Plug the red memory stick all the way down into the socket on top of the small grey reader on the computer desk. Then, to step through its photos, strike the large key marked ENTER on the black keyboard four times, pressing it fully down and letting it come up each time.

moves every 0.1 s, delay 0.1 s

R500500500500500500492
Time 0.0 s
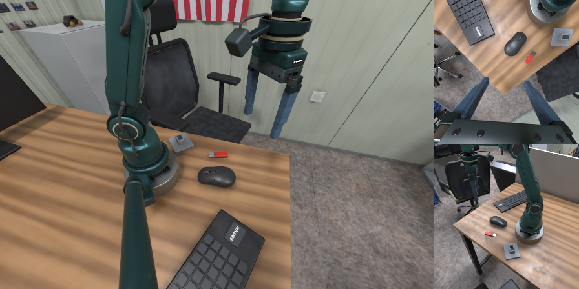C545 R525552320500600500453500588080

R498504503500501502500
R495511506499503506492
R490522513497507511500
R486532519496510516493
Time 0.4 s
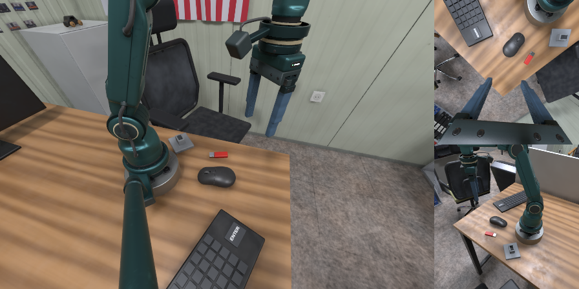C545 R524554321496600499455499589065

R481542526495513521500
R476550531494516525492
R472554532493517527500
R471555532493518527493
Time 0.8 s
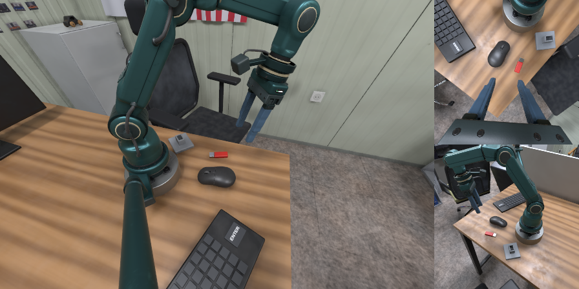C545 R516571332467594495473496596050

R473550525493516524500
R476544518494514520500
R482535509496510514500
R487526502497507510500
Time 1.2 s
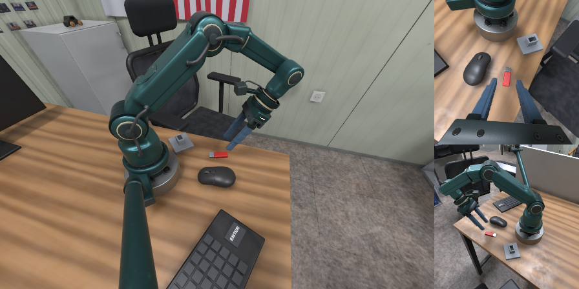C545 R508587339443582496491499600043

R493516499
R497507498499502503500
R499502499
hold
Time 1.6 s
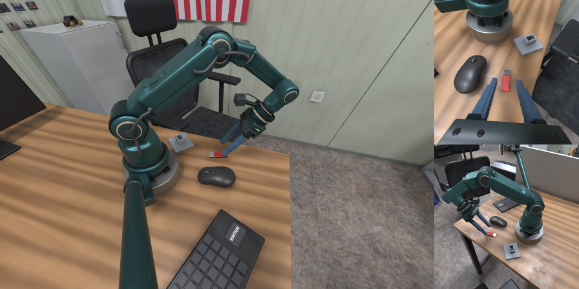C545 R506592339438579496495500600043

hold
R500505500500500499500
R500510500
R500514500
R500516500
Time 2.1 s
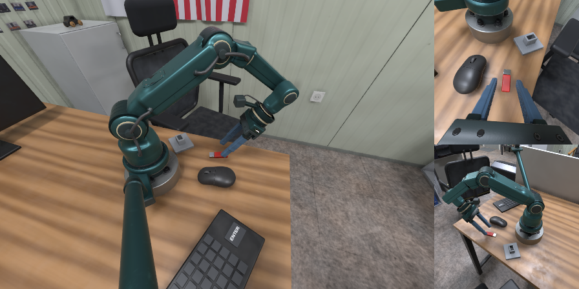C545 R506593338439579497495500600043

R500514500
R501511500
R500507500
R501504500
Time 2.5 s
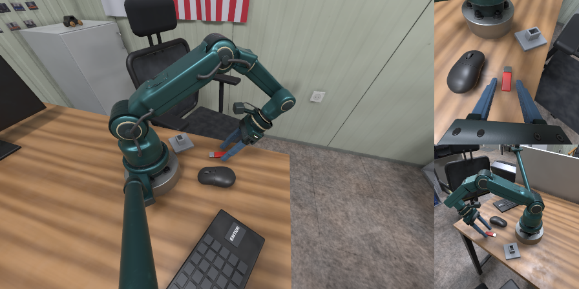C545 R506598338439579496495500600043

R500502500
hold
hold
R500500500501500500460
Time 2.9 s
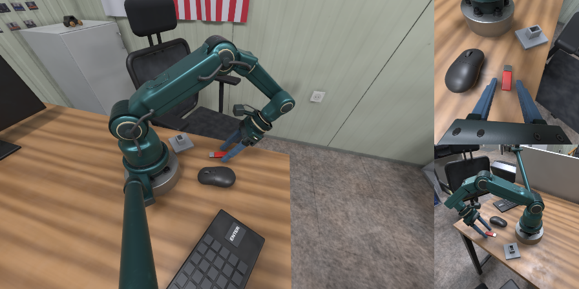C545 R506599338439579497495500600043

R500500500501500500460
R500500500500500500472
hold
R500497500
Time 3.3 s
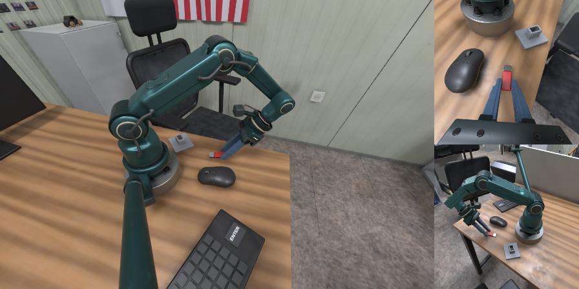C545 R506599338439579497495500600021

R500492500
R500484500
R500478500
R500475500
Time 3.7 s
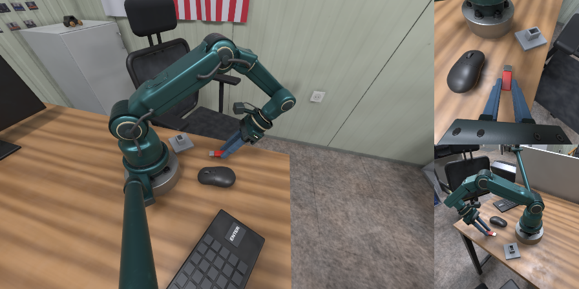C545 R506597339439579497495500600021

R500476500
R500482500
R500490500
hold
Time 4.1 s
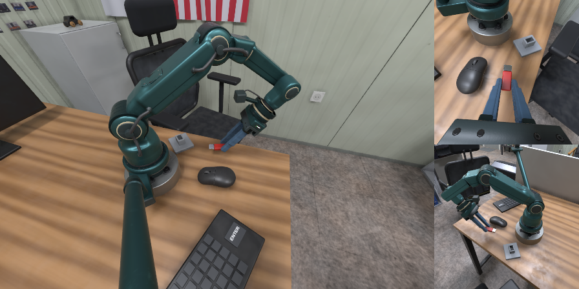C545 R506589338439579497495500600021

hold
hold
R498499501503497501500
R495498502507494502500
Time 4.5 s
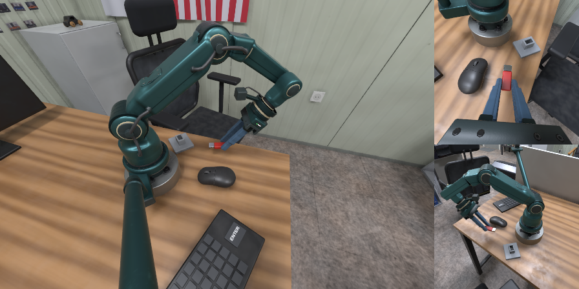C545 R506588339439579497494499600021

R492497504512488503500
R489496505515484504500
R486494507519479505500
R484493507522476506500
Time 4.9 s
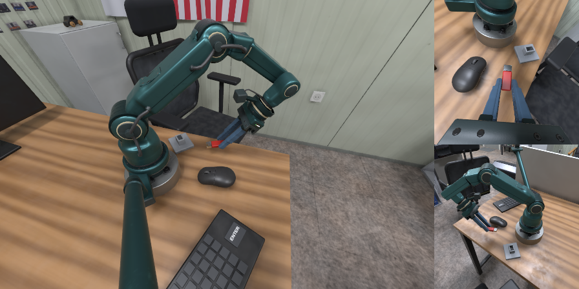C545 R503587340436577499481486597021

R483492508524474507500
R483493507525473508500
R483493507525473508500
R482493507525474507500
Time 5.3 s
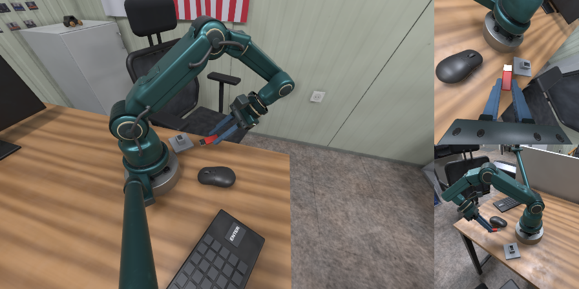C545 R497584342430572499455458579021

R482493506525474507500
R483493506525474507500
R483493506525473507500
R483493506524473507500
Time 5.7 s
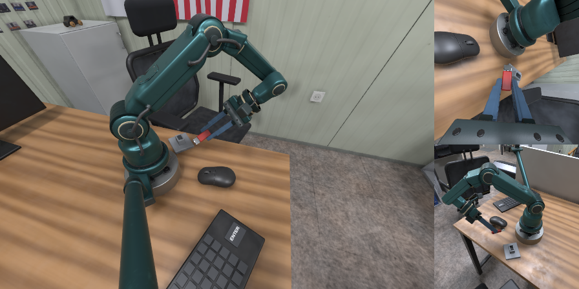C545 R491582345425566497440434545021

R483493506525474507500
R484493505525474508500
R484493505525474508500
R484493505525474508500
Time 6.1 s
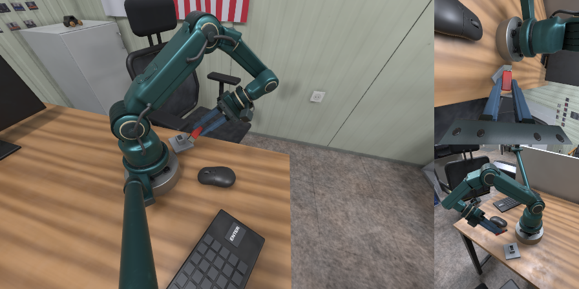C545 R485579346421561491438421504021

R484493505525474507500
R485493504525474507500
R485494504525474507500
R485494504525474508500
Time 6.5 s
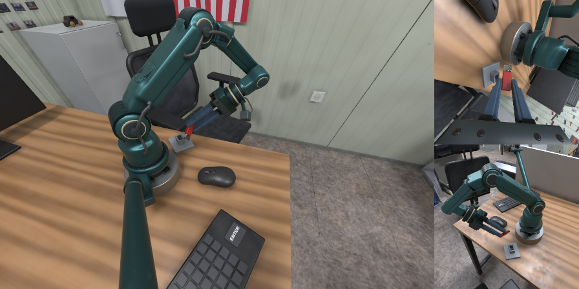C545 R480577348420558483451421462021

R486494505525474509500
R487494505525474509500
R488495505524474508500
R488496505524475508500
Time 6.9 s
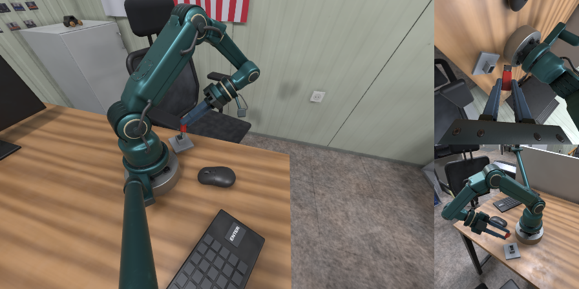C545 R475575350421556475476434429021

R489497504525475508500
R490498504525474509500
R491500504525474509500
R492502505524474509500
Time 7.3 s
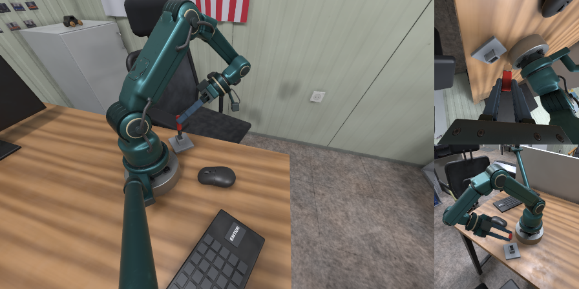C545 R471574351425557466511461409021

R494504504524475509500
R496506503523476508500
R498507502521478507500
R499508501517482506500
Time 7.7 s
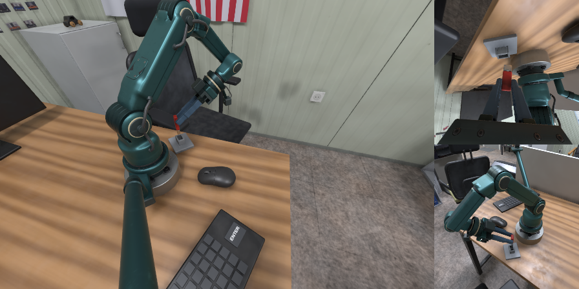C545 R469575352429559461538486409021

R500509500512488504500
R500511500507493502500
R500508500
hold
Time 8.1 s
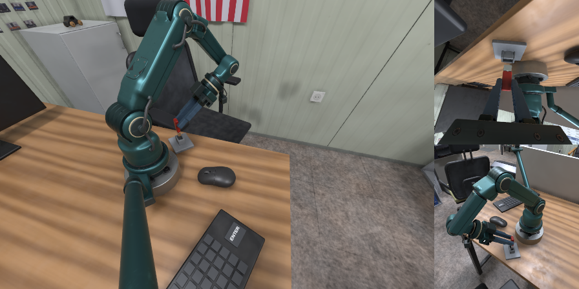C545 R469579353432561460551500414021

hold
hold
R500502501
R500504501
R500507501
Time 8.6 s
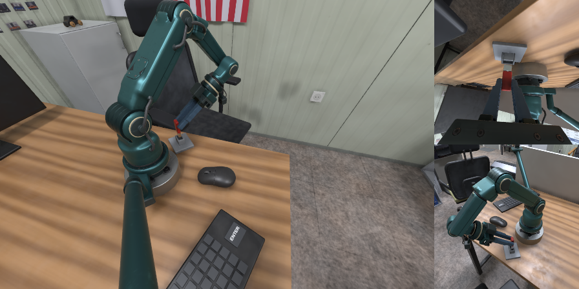C545 R469579353432562460551500414021

R500508500
R500509500
R500510500
R500510500
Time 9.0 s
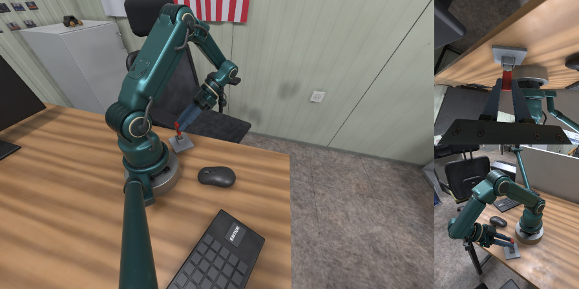C545 R469582353432562460551500414021

R500511500
R500509500
R500508500
R500507500
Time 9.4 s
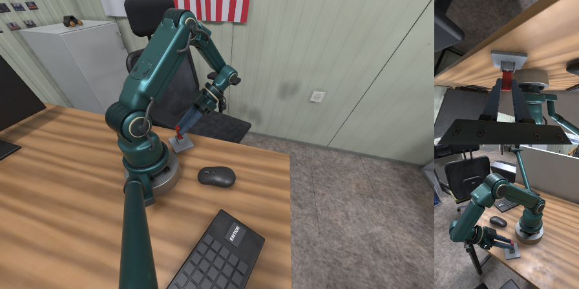C545 R469586353432561460551500414021

R500506500
hold
hold
R500502500
